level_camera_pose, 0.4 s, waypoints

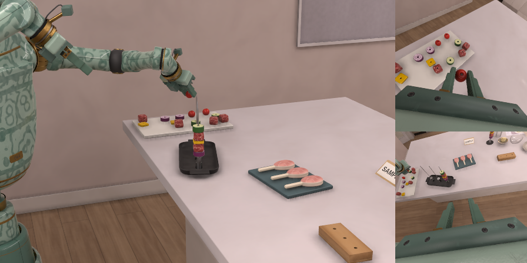R -293 343 1559, 66 70 27, 38 -1 -92, 34. L -35 565 2138, 42 71 57, 81 0 -59, 26. Base. Camera 734, 0 32 95, 100 1 0
R427586640566570527538499408034 L491641784542571557581500441026 B500500500

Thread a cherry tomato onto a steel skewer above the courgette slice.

L490629762557571541558500419024
